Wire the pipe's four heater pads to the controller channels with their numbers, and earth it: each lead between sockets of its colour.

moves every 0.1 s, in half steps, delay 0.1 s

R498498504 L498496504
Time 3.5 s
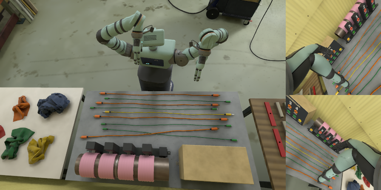C562 R486683410500600500477500403081t513490603i518589604m503590605e428674450 L569697385500600500523500597081t513510603i518411604m503410605e617694452

R498492504 L498492506
R499480508498500500500e502476522 L499480508498500500500e497478510
R499466510e501456536 L501464508e495456520
R501454512e503446536 L501452510e494442523
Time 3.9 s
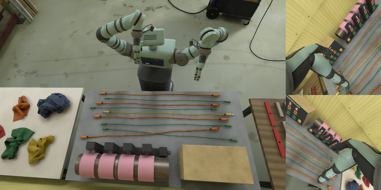C562 R486680410500600500477500403081t513490603i518589604m503590605e428672453 L569694385500600499523501597081t513510603i518411604m503410605e617693453

R499448510e508446531 L499448510e489438521
R498446504e510448525 L498448504e487438517
R498454498e505454518 L498454498e493444513
R498460496e503456514 L498460498e497448510
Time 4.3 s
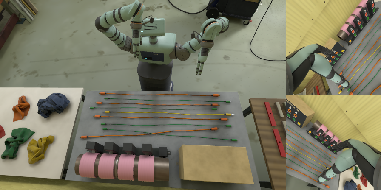C562 R486668412500600500477500403081t513490603i518589604m503590605e430660461 L570683387500600499523501597081t513510603i518411604m503410605e614679459

R498460500e501456514 L498460500e497450510
R498460502e501456514 L498458502e497450510
R496456504e503456514 L498456504e497450508
R496458502e503458512 L496458502e496452506
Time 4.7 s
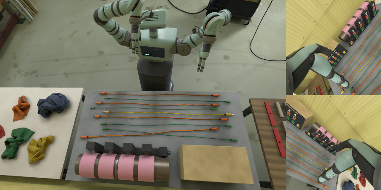C562 R486660411500600500477500403081t513490603i518589604m503590605e431650464 L570674386500600500523500597081t513510603i518411604m503410605e613667461

R498462500e503460510 L496460500e496452506
R498462498e503458510 L498462498e496452506
R496462498e503458510 L498462498e498454504
R496466500e501460508 L498466500500500500500e500456504
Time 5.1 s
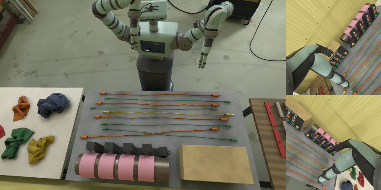C562 R486651411500600500477500403081t513490603i518589604m503590605e432640467 L569666386500600500523501597081t513510603i518411604m503410605e612656463

R496478500500500500500e496466504 L498476500e502464502
R498490500e498484502 L496490500500500500500
R498496500e500496500
Re502502500
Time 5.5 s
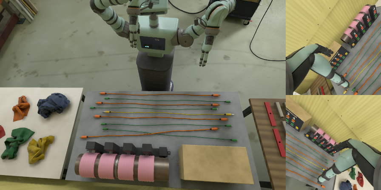C562 R486648410500600500477500403081t513490603i518589604m503590605e432633468 L569663385500600500523500597081t513510603i518411604m503410605e612649463

hold
R498496504
B501500500
B507500504
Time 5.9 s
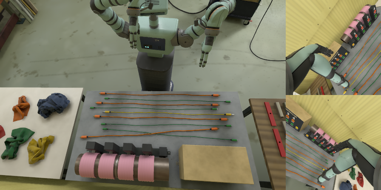C562 R486648410500600500477500403081t513490603i518589604m503590605e432634468 L569663385500600500523500597081t513510603i518411604m503410605e612649463

B520500510
L498498494 B533501516
B545501522
B553502526
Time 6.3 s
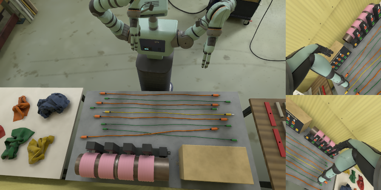C562 R487647402500600499480499402081t513490603i518589604m503590605e431633458 L571662380500600499520501598081t513510603i518411604m503410605e611649458

B557502528
B557502528
R502494512500500500500 B553502526
B546502523
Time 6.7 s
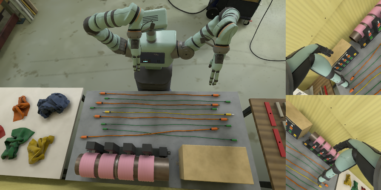C562 R490648370500600501489501401081t513490603i518589604m503590605e430634428 L575663356500600500511500599081t513510603i518411604m503410605e609649442

B535501518
B523500511
hold
hold
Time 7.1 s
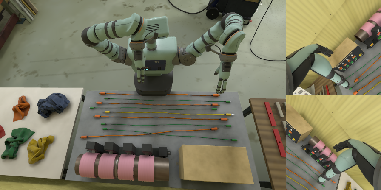C562 R493648357500600501493501400081t513490603i518589604m503590605e430633408 L580663346500600500506500600081t513510603i518411604m503410605e609650433

hold
hold
hold
hold
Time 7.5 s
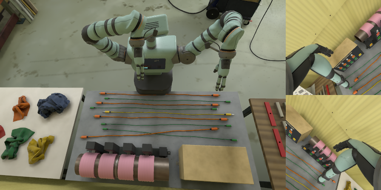C562 R493647360500600500493500400081t513490603i518589604m503590605e430633407 L579662349500600499507501600081t513510603i518411604m503410605e609649432

hold
hold
hold
hold
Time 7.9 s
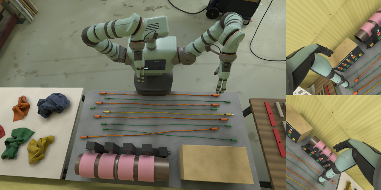C562 R493648358500600501493501400081t513490603i518589604m503590605e430634407 L579663347500600500507500600081t513510603i518411604m503410605e609649432

L497496506 E499502
R498498500 E490518
E476543
E465563
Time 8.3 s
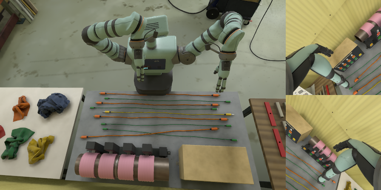C562 R493648359500600500493500400081t513490603i518589604m503590605e430633407 L579662348500600500507500600081t513510603i518411604m503410605e609649432

E464565
E475545
hold
hold
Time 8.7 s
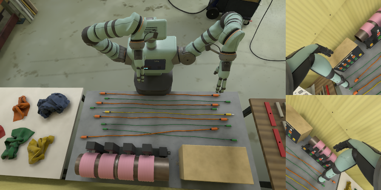C562 R493648358500600500493500400081t513490603i518589604m503590605e430633407 L579662347500600500507500600081t513510603i518411604m503410605e609649432

hold
hold
hold
hold
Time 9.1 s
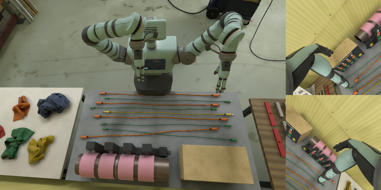C562 R493648358500600500493500400081t513490603i518589604m503590605e430634407 L579662347500600500507500600081t513510603i518411604m503410605e609649432

hold
Li499500500m500506500
Li498500500m500528495
Li496500500m501547477
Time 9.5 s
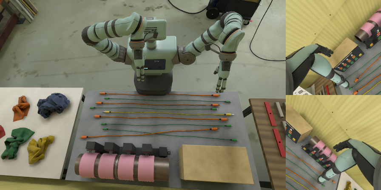C562 R493648358500600500493500400081t513490603i518589604m503590605e430633407 L579662348500600500507500600081t513510603i517411604m503414605e609649432

Li496500500m501545463
Lm502526466
Lm502509479
hold
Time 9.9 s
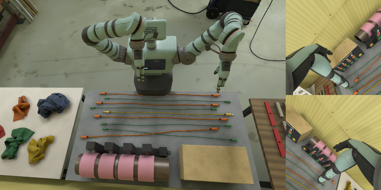C562 R493648358500600500493500400081t513490603i518589604m503590605e430633407 L579662347500600500507500600061t513510603i513412604m505462570e609649432

Lm500501495
hold
L508502497
L529514484498498496500m500500499
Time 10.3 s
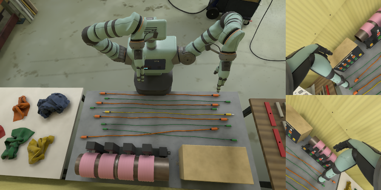C562 R493648358500600500493500400081t513490603i518589604m503590605e430633407 L579662347500600500507500600060t513511603i513412604m505464563e609649432

L558532466496498494500e535530478
L587556452495496490500e554550466
L612582440495496486500e566568461
L628610433495496484500e571586459
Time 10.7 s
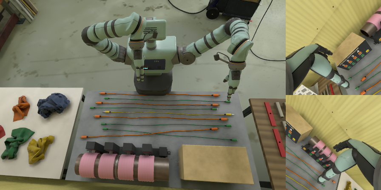C562 R493648358500600500493500400081t513490603i518589604m503590605e430634407 L595673338505600497504502600060t513511603i513412604m505464563e616656427

L634636433497496480500e571606459
L630660439496496476500
L617680450498498472500e558644470
L598692463500500470500e541646479
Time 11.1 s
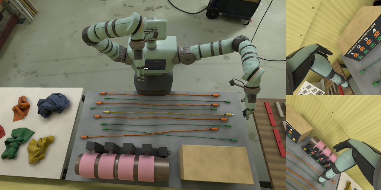C562 R493648358500600500493500400081t513490603i518589604m503590605e430634407 L625705324520598496503504600060t513511603i513412604m505464563e632679418

L577692479500502472500e528652492
L554684492500504472500e512650501
L532664504500506474500e499630510
L515642511503506478500e489618511
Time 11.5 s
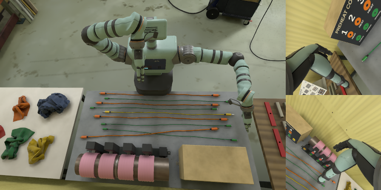C562 R493648358500600500493500400081t513490603i518589604m503590605e430633407 L641747319538592496506502600060t513511603i513412604m505464563e638711416

L503610514503506482500e485594513
L497578512501504486500e485568511
L497546508499502492500e488542507
L496516504
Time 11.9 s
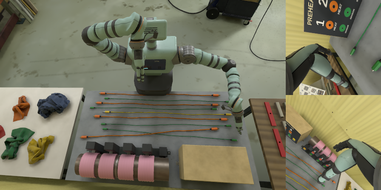C562 R493648358500600500493500400081t513490603i518589604m503590605e430634407 L642769321549587496509500600060t513511603i513412604m505464563e635732419

L498502504500500498500
hold
hold
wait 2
L496494502
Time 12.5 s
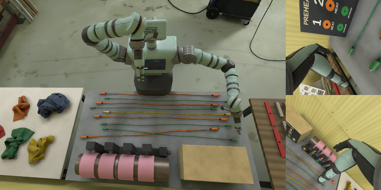C562 R493648358500600500493500400081t513490603i518589604m503590605e430633407 L643771322550587495510500600060t513511603i513412604m505464563e635734419

L496490504
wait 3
Rm500499500
Ri498500500m500487500
Ri497500500m500460488
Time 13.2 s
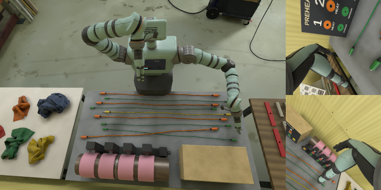C562 R493648358500600500493500400081t513490603i518589604m503589605e430633407 L642770322550587495510500600060t513511603i513412604m505464563e635734419

Ri496500500m501453471
Rm502462460
Ri498500500m502482467
hold
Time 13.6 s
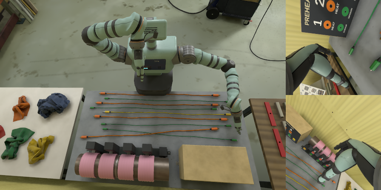C562 R493648358500600500493500400063t513490603i514589604m504542580e430633407 L642770322550587495510500600060t513511603i513412604m505464563e635734419

Rm500499494
hold
hold
R502502502500498498500
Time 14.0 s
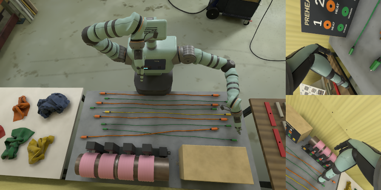C562 R493648358500600500493500400061t513489603i513589604m505537563e430633407 L642770322550587495510500600060t513511603i513412604m505464563e635734419

R512510499502494494500
R524516494505490490500
R536524492507488483500e500512476
R546530493508484477500e498516472
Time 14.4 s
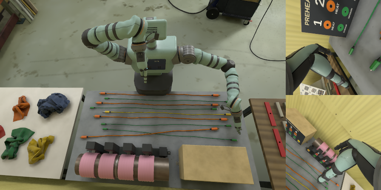C562 R497651357505600503499503400061t513489603i513589604m505537563e430635404 L642770322550587495510500600060t513511603i513412604m505464563e635734419

R558534500512480471500e495524460
R569536505516480463500e495530452
R577536515523480454500e495536448
R584532526532480446500e492544442
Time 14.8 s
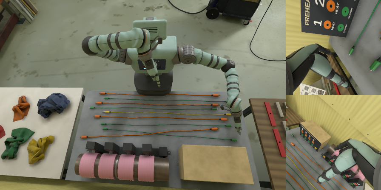C562 R512659357527595515515512402061t513489603i513589604m505537563e429639396 L642770322550587495510500600060t513511603i513412604m505464563e635734419

R587518536540482437500e490550441
R581500547549486429500e488558439
R572480553563490424500e486568437
R558456550577494419500e486576439
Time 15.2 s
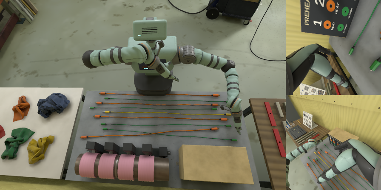C562 R533661367563562547537531412061t513489603i513589604m505537563e427650384 L642770322550587495510500600060t513511603i513412604m505464563e635734419

R535432540589498416500e484584441
R507414520601500417500e482596443
R479404491613500416500e483602449
R449408459621500418500
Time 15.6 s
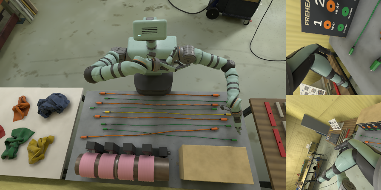C562 R539643373575475561564552443061t513489603i513589604m505537563e424667372 L642770322550587495510500600060t513511603i513412604m505464563e635733419

R423424427627500421500
R401452400633498423500
R383488378635498423500
R372534360633498425500
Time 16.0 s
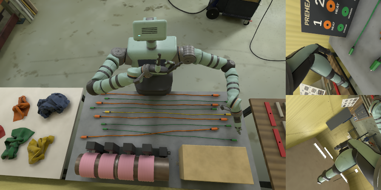C562 R521627352537407496592537491061t513489603i513589604m505537563e419689365 L642770322550587495510500600060t513511603i513412604m505464563e635733419

R364582353631502425500e480626503
R352630352629510423500e475624518
R340678362627518421500e472626532
R330718383621530422500e467626546
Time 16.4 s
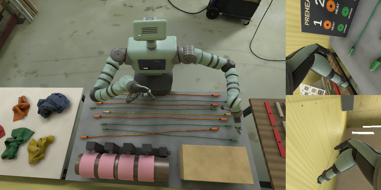C562 R488651317489447416598483498061t513489603i513589604m505537563e413715366 L642770322550587495510500600060t513511603i513412604m505464563e635733419

R322744416611542424500e462618563
R325752458599552429500e463606573
R336742501588560436500e467592578
R352720536577562447500e473576580
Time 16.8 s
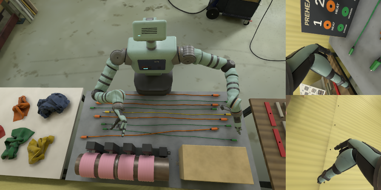C562 R450707302455536418569456443061t513489603i513589604m505537563e404741380 L642770322550587495510500600060t513511603i513412604m505464563e635733419

R368694561565562458500e477564580
R383666576554560466500e481552575
R399638583546556475500e485542569
R417610582539550483500e490532559
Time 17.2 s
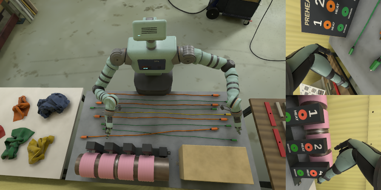C562 R422749317448579468523477406061t513489603i513589604m505537563e398755398 L642770322550587495510500600060t513511603i513412604m505464563e635733419

R433586575529542490500e491524551
R446566564524534492500e493518543
R459546551518526495500e496514532
R474526536512518499500e499508520
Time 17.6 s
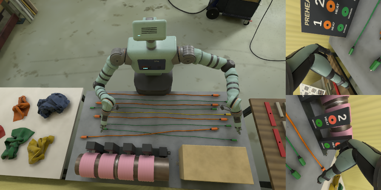C562 R408767333450587500494496400061t513489603i513589604m505537563e395761411 L642770322550587495510500600060t513511603i513412604m505464563e635734419

R487512519
hold
hold
R498498502
hold
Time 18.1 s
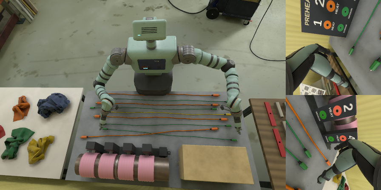C562 R406770336450586506488500401061t513489603i513589604m505537563e395762414 L642770322550587495510500600060t513511603i513412604m505464563e635733419

R498502500t500504501i500496501 L498500496t500496501i500505501
R498516496500502500500t500510501i500490501 L497512478t500490501i500510501
R497530490t500511501i500489501 L495524460t500489501i500512501
R497540484t500513500i500488500 L494530448t500487500i500509499
R497544484t500512500i500487500 L494536444t500488500i500508499
